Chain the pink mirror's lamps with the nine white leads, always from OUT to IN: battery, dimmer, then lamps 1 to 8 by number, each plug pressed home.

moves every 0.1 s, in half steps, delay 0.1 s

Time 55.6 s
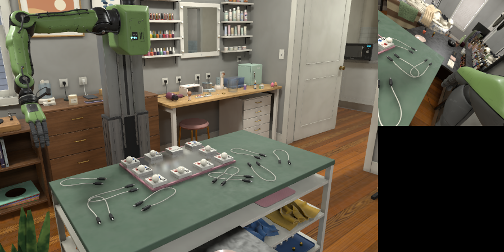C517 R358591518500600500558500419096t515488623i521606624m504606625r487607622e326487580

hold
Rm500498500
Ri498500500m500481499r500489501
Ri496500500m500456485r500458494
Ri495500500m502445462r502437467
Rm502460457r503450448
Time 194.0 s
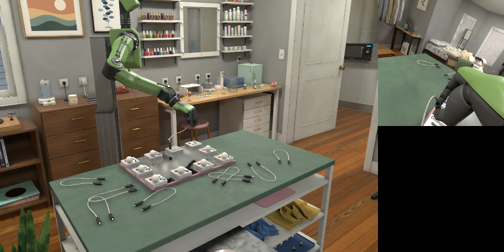C517 R503612627533594503573476436001t513534624i516557625m507544566r490542558e404539624

R498514491527526488500
R500514490525526487500
R498516491525526487500
R499514493525526487500
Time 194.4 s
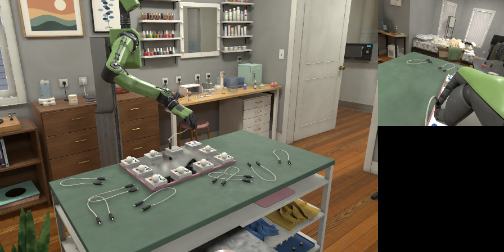C517 R502615625543589513557485419001t513534624i516557625m507544566r490542558e402543626

R498516494527526488500
R499514493524524488500
R499510496516516492500
hold
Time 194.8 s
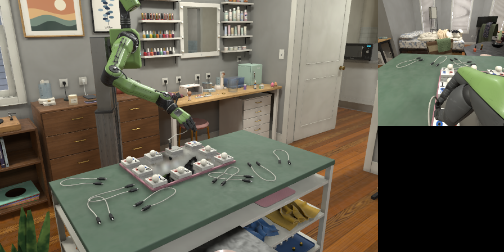C517 R502617624554582520540496409001t513534624i516557625m507544566r490542558e400548628

hold
R500508497498514501500
R499516496500528503500
R498522501504534505500
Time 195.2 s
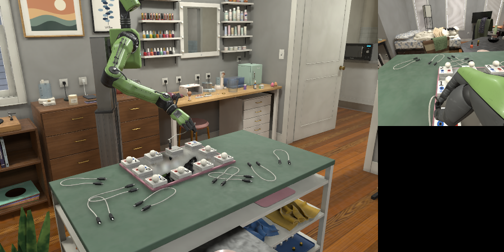C517 R503618623556581519535498406001t513534624i516557625m507544566r490542558e400550629

R498524507505532506500
R499530506502514506500
R501532502501494504500
R500528497500488500500
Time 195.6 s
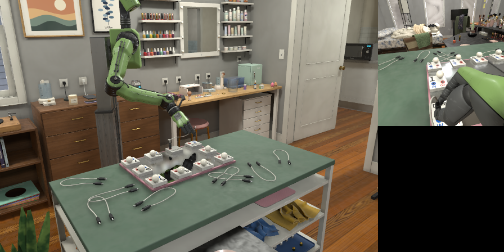C517 R502624624556582511516502401001t513534624i516557625m507544566r490542558e401561637

R499520498500490500500
R500510500
R501504502500498500500
hold
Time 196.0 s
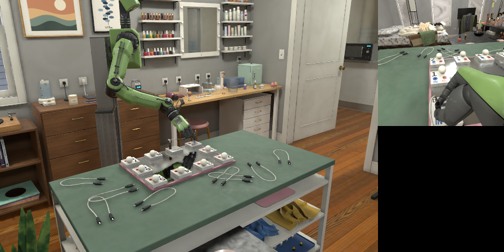C517 R502628623554583514523502403001t513534624i516557625m507544566r490542558e401563638

hold
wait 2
R498498501
hold
R499498498
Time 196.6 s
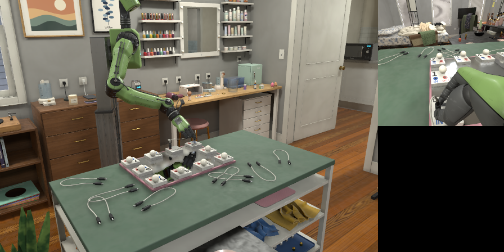C517 R502628623555583514523502403001t513534624i516557625m507544566r490542558e401563638

hold
hold
hold
R500502503
R501506504502500499500
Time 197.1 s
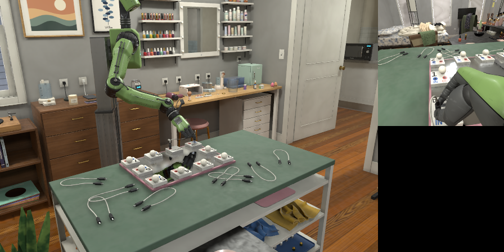C517 R502628623555583514523502403001t513534624i516557625m507544566r490542558e401563638

R501506502502498499500
R500506500
R500506500500498500500
R500508500500498500500
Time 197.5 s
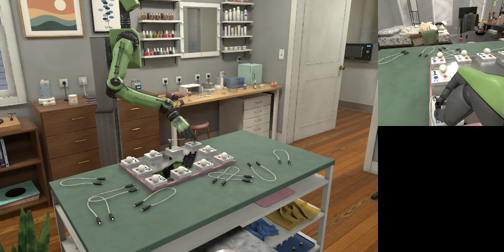C517 R502629624555582516524502403001t513534624i516557625m507544566r490542558e401563639

Rt500505499i501496499
Rt500507498i501495498m500500499
Rt500504499i501497499
hold
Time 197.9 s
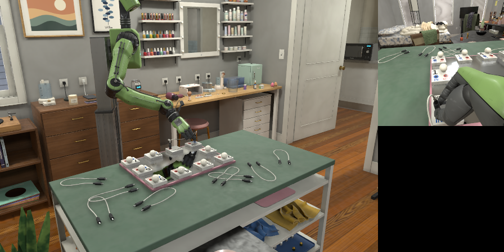C517 R502630623555582516525502403000t513535623i516557625m507544566r490542558e401564639

Rt500505499i500495499
R500502500
R499504498500498500500r500501499
Rt500507498i501492498m500501499
Rt501509497i502491497m500501498r500501498
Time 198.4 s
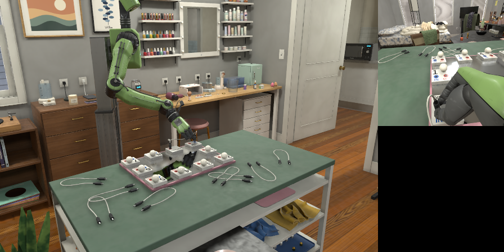C517 R502630624555582516525502403000t513536624i516557625m507544565r490542558e400564639

R500502500t501511496i502490496
Rt501512496i502489496
Rt503506499
Rt503507498i501492497
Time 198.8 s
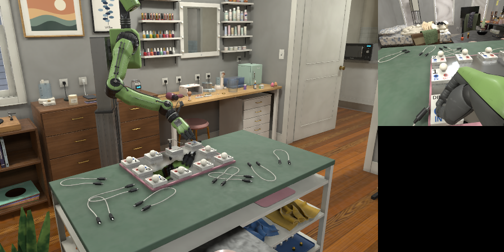C517 R502631623555582517526502403000t513541622i517551623m507545563r490543556e400564639

Rt501498502i499502502m499499511r500497510
Rt501499502i499502502
Rt501500502i500500502
Rt501503501i500497500
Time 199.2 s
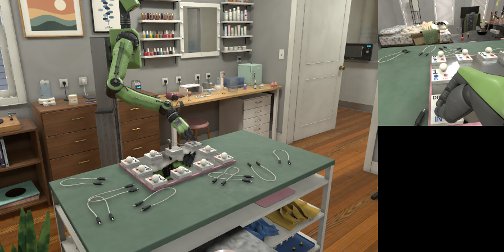C517 R502631623555582517526502403000t514539624i516553625m506543572r490540564e400564639

R500492500i500498500
R507458499496498498500t501499500i500501500
R517420499489494496500t500492499i499508500
R528398500483488496500t501488499i499513500
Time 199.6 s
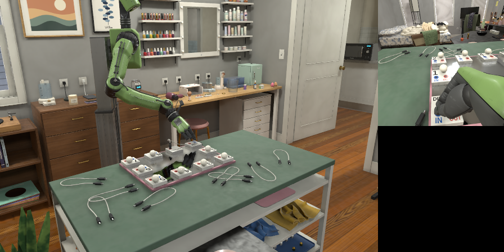C517 R503627623555582516526501403000t515540625i516553626m506544574r490540566e400562637

R536400499477484498500i498514500
R526420494473484505500t500494500i499507499
R513440487468488511500
R504450483466490515500
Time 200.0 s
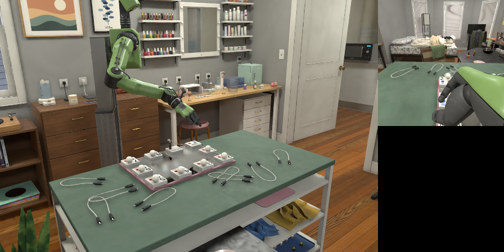C517 R508608622554583508535486407011t515529624i515565626m506544574r490540566e404548628

R503450482464492517500
R502448480463492518500
R501448479464494519500
R498448476464496519500
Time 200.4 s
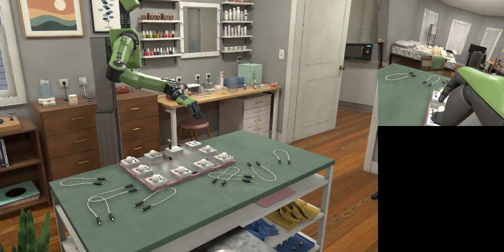C517 R508598618544589490544469415012t515528624i515565625m506544574r490540566e408540624

R495450475466496518500
R491454474467498520500
R487458472467500522500
R484462472468502524500
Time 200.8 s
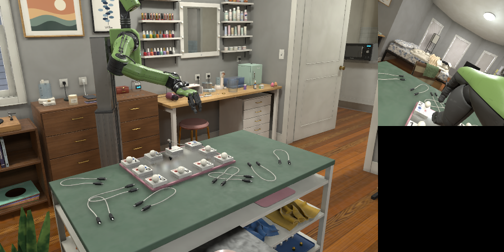C517 R507588612532590469551456426012t515528624i515565625m506544574r490540566e412532622

R481462471468502524500
R476466471469504526500
R472470469469504526500
R470474467470506527500
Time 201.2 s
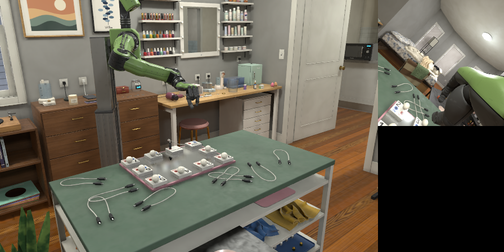C517 R502580605516584448558450436012t515528624i515565625m506544574r490540566e414527621

R469474466472508529500
R468476467473510527500
R468476467473508527500
R465476467475510529500
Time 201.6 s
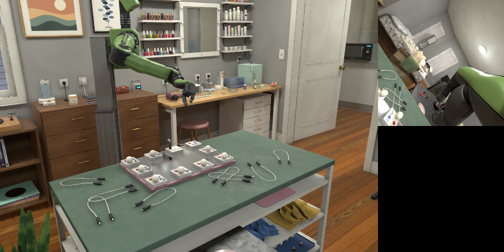C517 R495575598497574432565450443012t515528624i515565625m506544574r490540566e416522620

R463476465474512532500
R462478467476512530500
R462480467477512532500
R460482468479512531500
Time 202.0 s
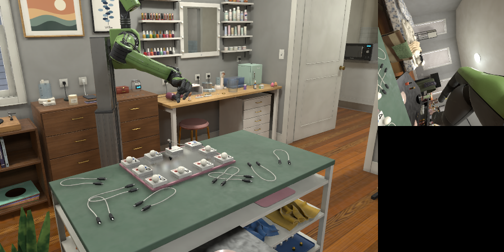C517 R487570590478558421571455447012t515528624i515565625m506544574r490540566e418518619

R458486468480514532500
R456490466480514532500
R456492466483514532500
R460494471486512527500
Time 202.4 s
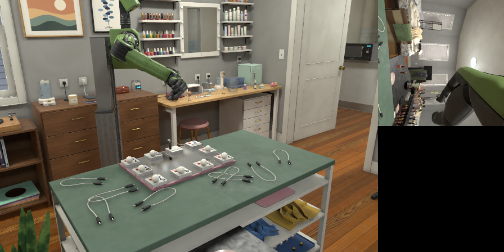C517 R478566583459539417576464446012t515528624i515565625m506544574r490540566e419516619

R468496477489510522500
R483496488495506512500
R493500498
R498500501500502500500
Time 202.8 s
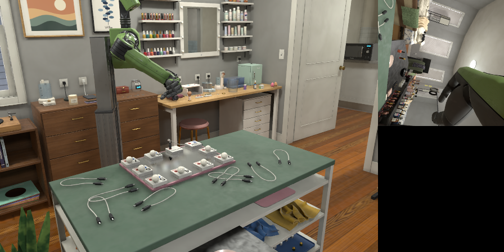C517 R471565578449525418577472443012t515528624i515565625m506544574r490540566e419515619

hold
hold
R501506502e500510500
R501518502e500522500
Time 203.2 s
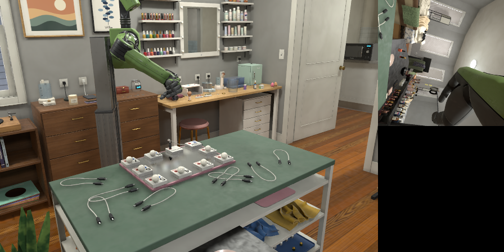C517 R471565579448525418577472442012t515528624i515565625m506544574r490540566e419515619

R501532502e500534500
R502544499e500540500
R502556499e500546500
R500558500e500548500
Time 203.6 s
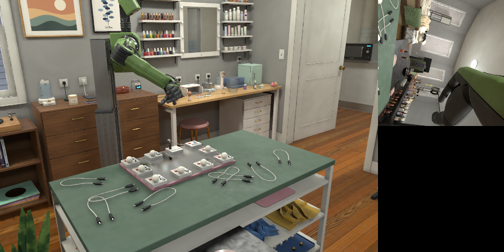C517 R471572578448525418577472443012t515528624i515565625m506544574r490540566e419521619

R501554502e500548500
R503550503e500548500
R504548502e500548500
R503550500e500548500
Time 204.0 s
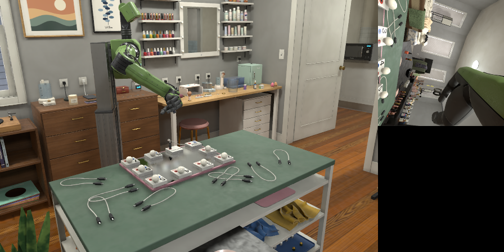C517 R471583579449526418577472443012t515528624i515565625m506544574r490540566e418532619

R503550500e500548500
R501550502e500548500
R501548502e500546500
R501548502e500546500
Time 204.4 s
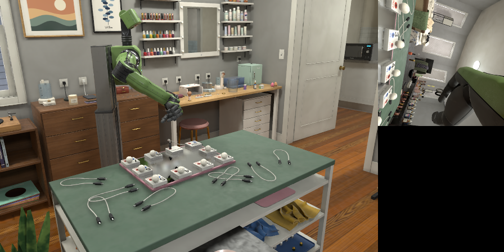C517 R471593578449526418577472443012t515528624i515565625m506544574r490540566e418542619

R503546500e500546500
R503538500e500546500
R501526502e500534500
Re500516500
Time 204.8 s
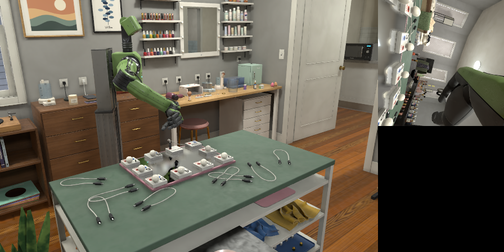C517 R471602578448525418577472442012t515528624i515565625m506544574r490540566e419552619

hold
hold
B499500504
B497500515
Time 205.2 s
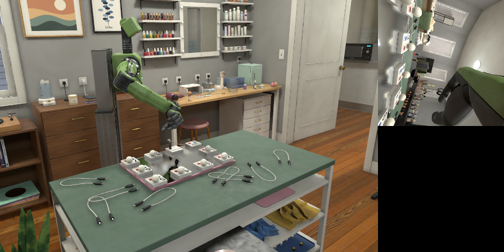C517 R471603579448525418577472442012t515528624i515565625m506544574r490540566e419553619

B494500531
R503498503 B491500547
B488499559
B486499568
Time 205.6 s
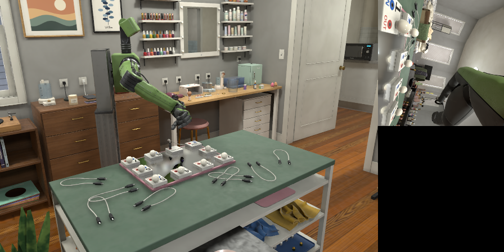C517 R485603588457525413582472451012t515528624i515565625m506544574r490540566e426553622

R501500502 B485499571
B486499571
R500500500500498500500 B487499568
B488499560
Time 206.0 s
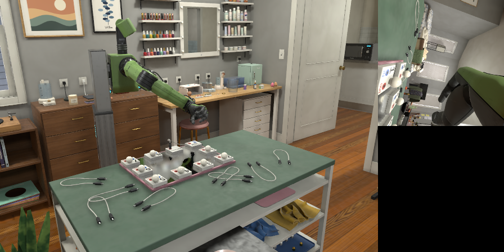C517 R509603610475525406591472468012t515528624i515565625m506544574r490540566e444554631

B490499549
R497502500 B493500535
R499502498500502500500 B497500518
hold
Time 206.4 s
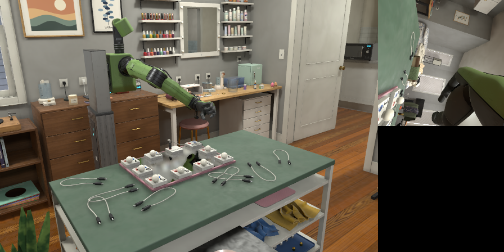C517 R521602626488525404594472481012t515528624i515565625m506544574r490540566e456553640

R500502497
hold
hold
R486528511507498505500 B500500500
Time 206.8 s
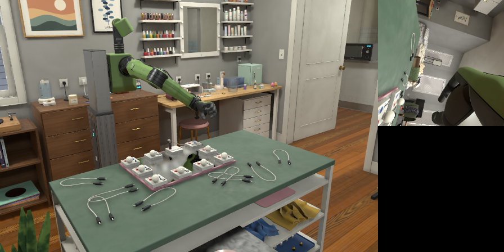C517 R522603626487525404594472480012t515528624i515565625m506544574r490540566e456553640

R471558521516494510500
R464578522522492511500
R469578516525492508500
R475576513524494506500
